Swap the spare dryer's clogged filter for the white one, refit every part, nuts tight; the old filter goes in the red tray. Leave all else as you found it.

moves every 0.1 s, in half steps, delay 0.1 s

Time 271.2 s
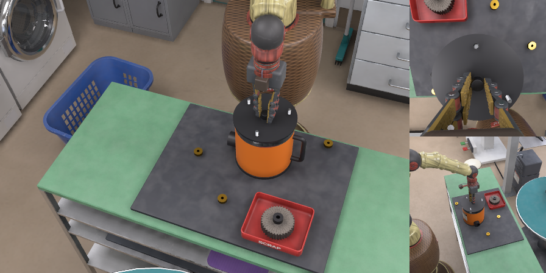C551 R524762482500600500407500537030e534634569

R498496504
hold
hold
hold
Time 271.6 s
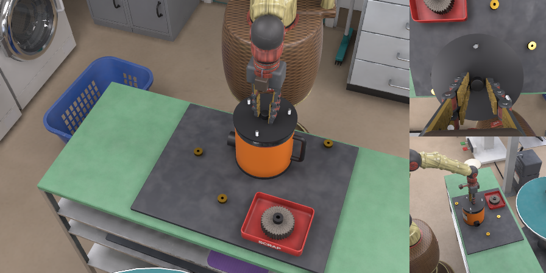C551 R524762482500600500407500537032e534634569

R498474502
R492450504500500500514
R458436506500498500500
R419444512500496500500
R383464512500494500500
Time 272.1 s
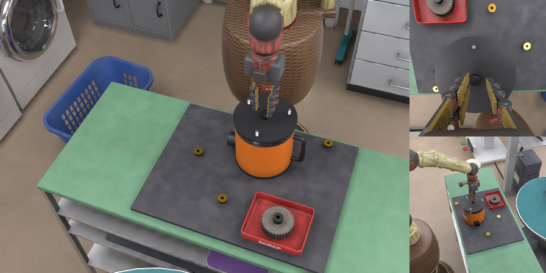C551 R518753483500600500407500536032e533632574

R367488516500494500500
R363514515500494500500
R371534514500494502500
R395570513500494502500
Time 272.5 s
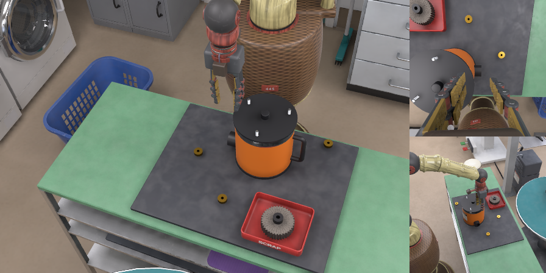C551 R491752485501600500405501532046e523634571

R423602510500494502500
R449626510500494502500
R468630506500492504500
R486624505
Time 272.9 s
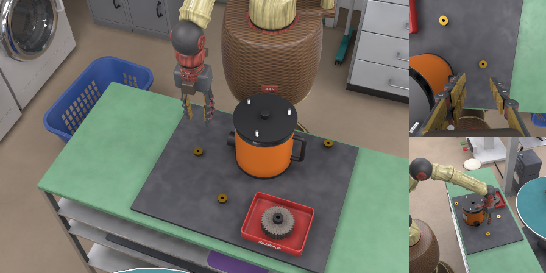C551 R475774487502600500404502528046e513643560

R494608504500496502500
R500582504498496502500
R502556502498496502500
R504526502
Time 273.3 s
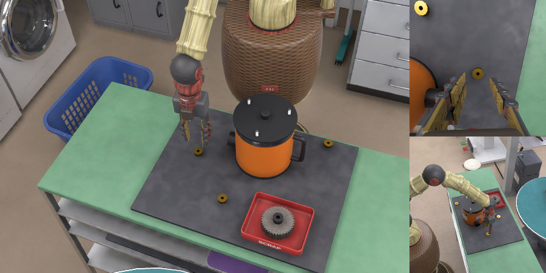C551 R473795487501600500403501524046e508651552

hold
hold
hold
R502498502
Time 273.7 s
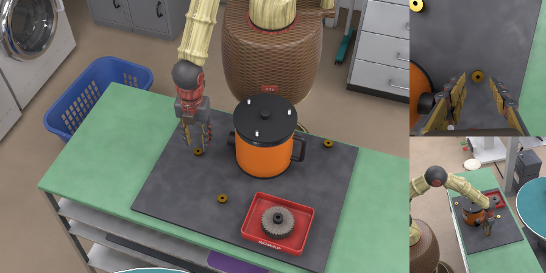C551 R474797487500600500403500524046e508652551

hold
R504498502
hold
hold
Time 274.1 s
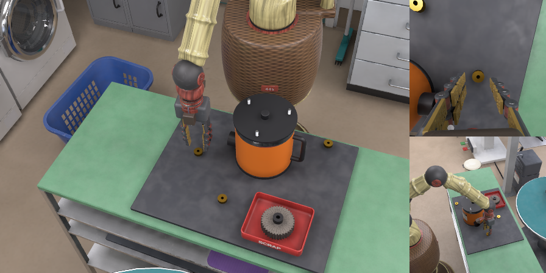C551 R474797487500600500403500524046e508652551

hold
R502520500500500500491
R500544500
R500550500
R498538500
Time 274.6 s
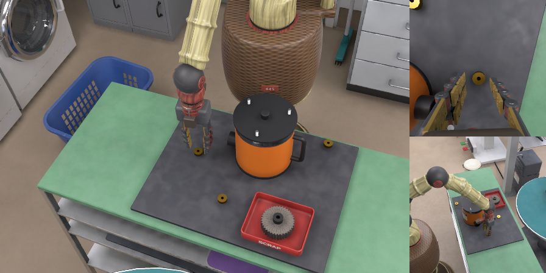C551 R474804487501600500403501524046e506656548

R500520502
R502504504498500502475
hold
R502496502500500500500
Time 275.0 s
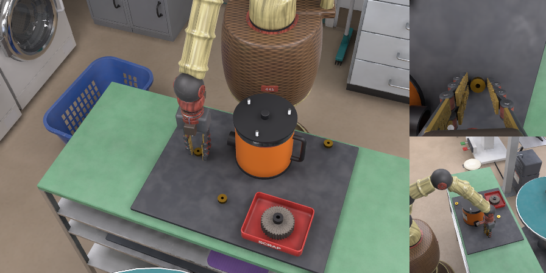C551 R474808487500600500403500524031e506657547

hold
hold
hold
hold
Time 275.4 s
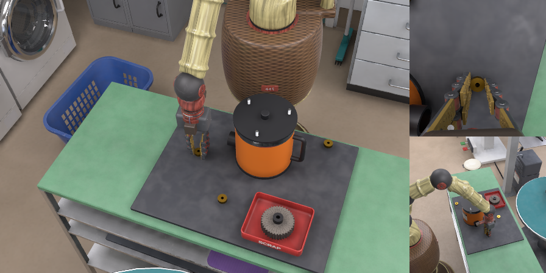C551 R474808487501600500403500524025e505658546

hold
hold
hold
R502468502
R502436502500494500500
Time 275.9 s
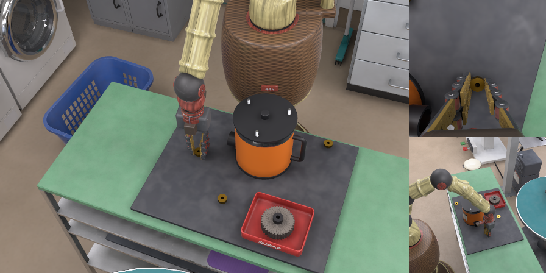C551 R474806487501600500403500524025e506657547

R502408502500458500500
R506398504500418500500
R508388502500394500500
R512386505500386500500
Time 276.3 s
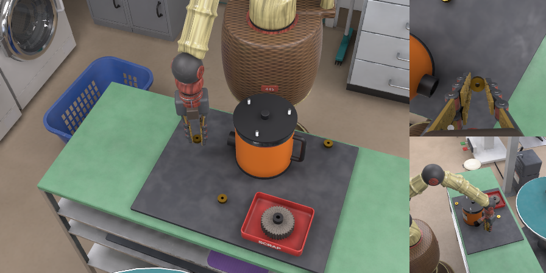C551 R474786487500600499403500474025e511646557

R516384505500384500500
R524386507502384500500
R536390510502384500500
R549398512500384500500
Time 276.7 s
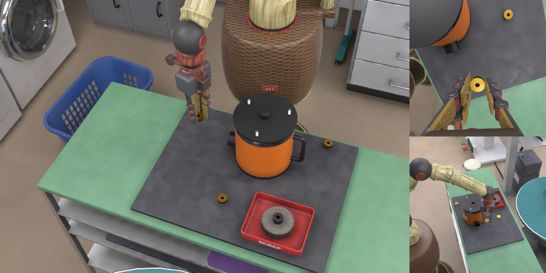C551 R479762488500600500455500411025e519636568

R569414515500382500500
R589434520500382500500
R603464523500384500500
R607490525502388498500
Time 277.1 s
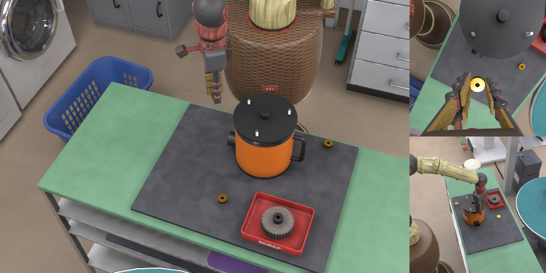C551 R496749492499600499538500408025e529630580

R597512525502398498500
R579524520500412498500
R549530512500434498500
R522528507500456498500
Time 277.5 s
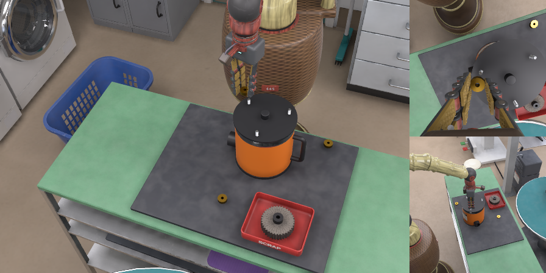C551 R513753496499600500586501449025e534629583

R506518504500478498500
R500506502500492498500
hold
hold
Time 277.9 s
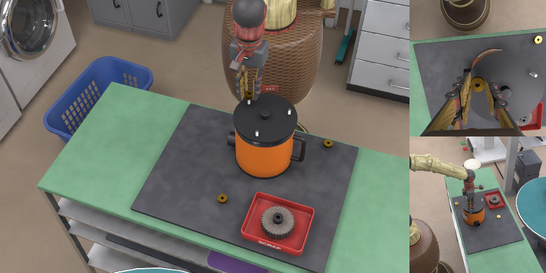C551 R513756496500600500591500458025e533630582

hold
hold
R498496502
hold
R498496504
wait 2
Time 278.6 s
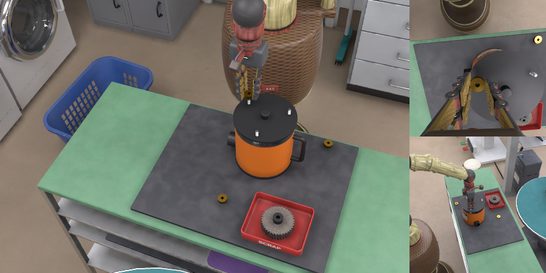C551 R513756496500600500591500458025e533630582

hold
R498500502
R500504502
R500508502
R500508502
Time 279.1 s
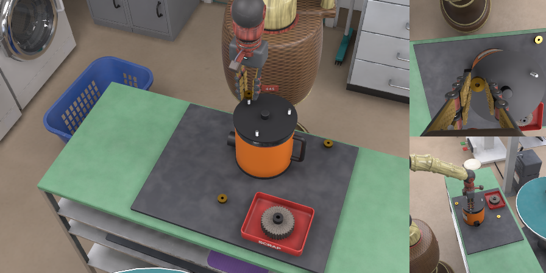C551 R513757496500600500591500458025e533630582

R498508502
R498508502
R500510504
R500510502
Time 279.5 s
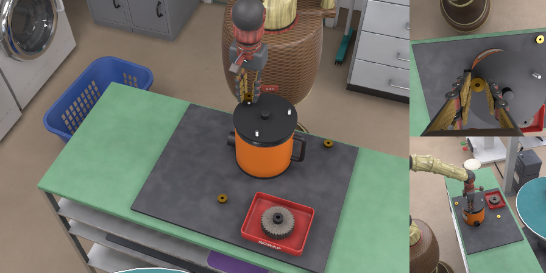C551 R513759496500600500591500458025e533631580

R500508502
R500508502
hold
R500502504
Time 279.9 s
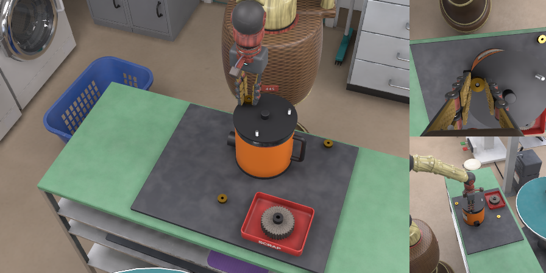C551 R513761496500600500591500458025e533631579

hold
hold
R500502504500546500500
R500502504500592500500
R500502504500612500500
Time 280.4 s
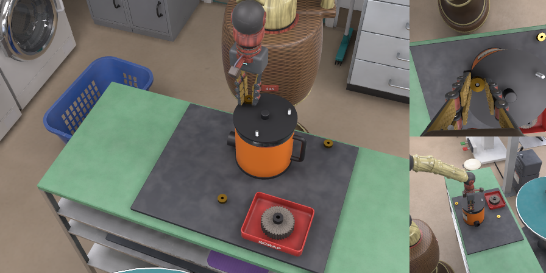C551 R513761496500600500579500439025e533631579

R500502504500614500500
R500502504500614500500
R500502502500614500500
R500502502500614500500
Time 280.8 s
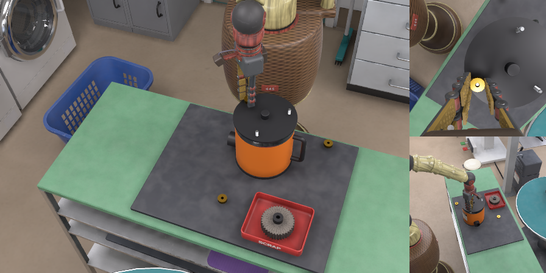C551 R513761496500600500499500400025e533631579

R500502502500614500500
R500502502500614500500
R500502502500614500500
R500502502500614500500
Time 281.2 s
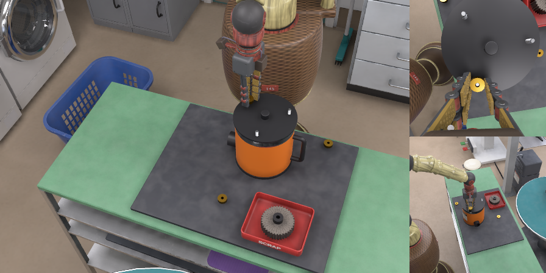C551 R513761496500600500433500426025e533631579

R500502502500616498500
R500502502500616498500
R498502502500614500500
R498502502500614500500
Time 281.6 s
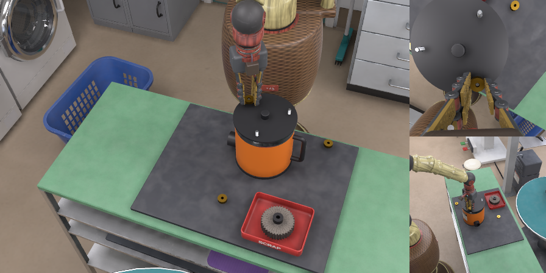C551 R513761496500600500400500500025e533631579

R498502502500614500500
R498500502500614500500
R498500502500614500500
R498500502500614500500
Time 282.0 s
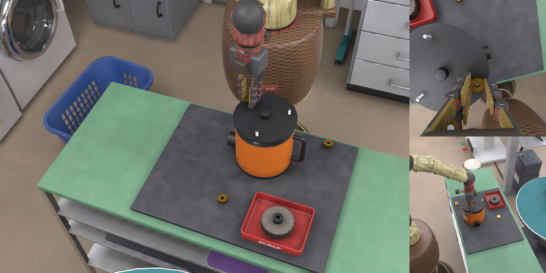C551 R513761496500600500440500580025e533631579

R498500502500614500500
R498500502500614500500
R498500502500614498500
R498500502500614498500
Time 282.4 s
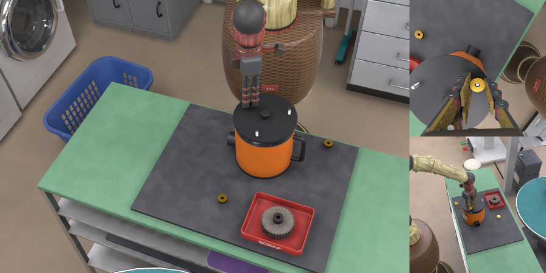C551 R513761496500600500508500600025e533631579

R498500504500616500500
R498500504500616500500
R498500504500614500500
R498500504500614500500
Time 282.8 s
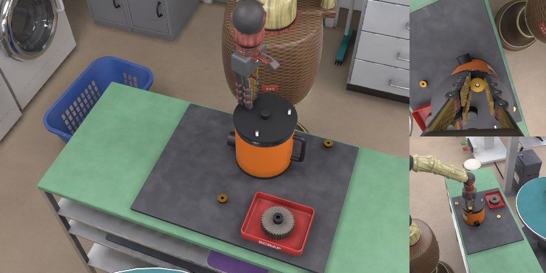C551 R513761496500600500579500561025e533631580

R498500504500608500510
R498500504500576500500
R498500504500540500500
hold
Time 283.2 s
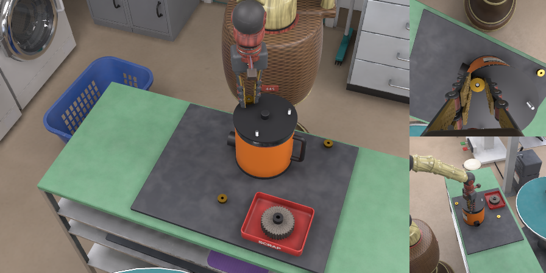C551 R513761496500600500600500502026e533631580

R500498504500504500500
hold
R500498502
hold
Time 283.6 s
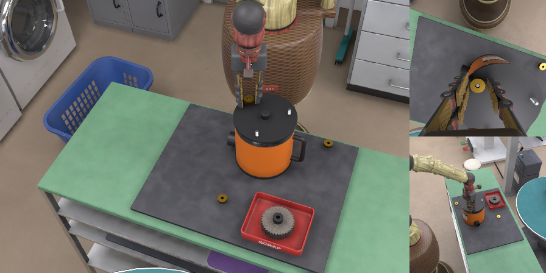C551 R513762496500600500600500498035e533631580

hold
hold
R500496504500454500500
R500496504500408500500
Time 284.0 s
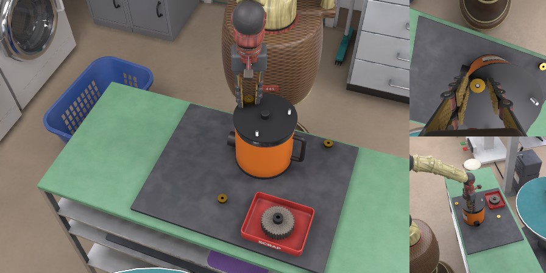C551 R513762496500600500599500510035e533631580

R498496502500388500500
R498498502500386500500
R498498502500386500500
R498498504500386500500
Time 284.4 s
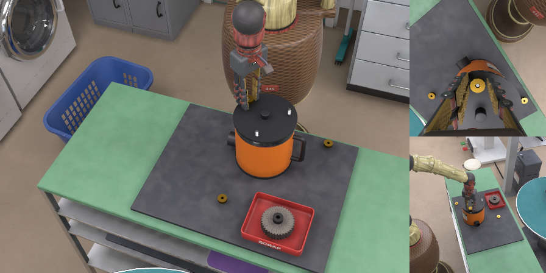C551 R513762496500600500568500574035e533631579

R498496504500386500500
R500496502500386500500
R500496502500386500500
R498498502500386500500
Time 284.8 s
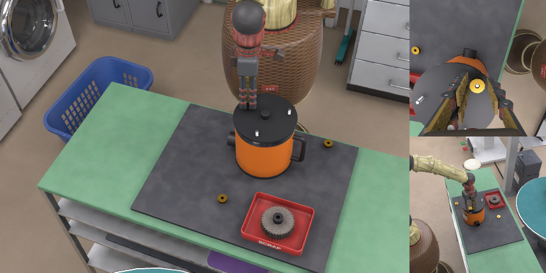C551 R513762496500600500491500600035e533631579

R498498502500388500500
R498498502500388500500
R500496502500386500500
R500496502500386500500
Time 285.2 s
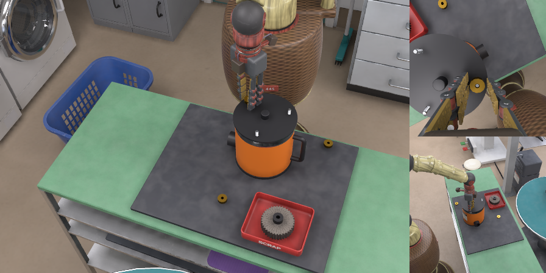C551 R513762496500600500420500560035e533631579

R500498502500386500500
R498498502500386500500
R498498502498386500500
R500496502498386500500
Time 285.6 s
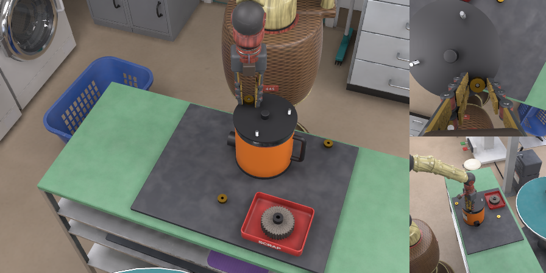C551 R513762496500600500402500481035e533631579

R500496502500386500500
R500498502500386500500
R500498502500386500500
R500498502500386500500
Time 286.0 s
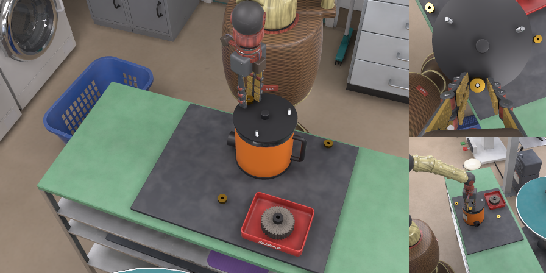C551 R513762496500600500448500414035e533631579

R500496502500386500500
R500496502498388500500
R500496502498388500500
R498498504500386500481
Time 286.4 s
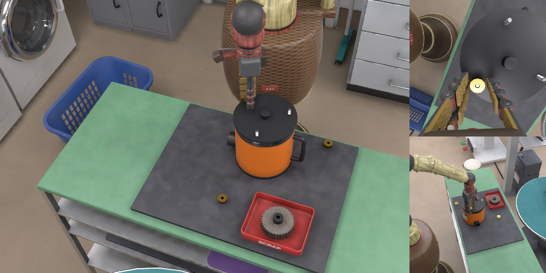C551 R513762496500600500528500404035e533631579

R498498504500386500500
R500498502498394500500
R500496502498432500500
hold
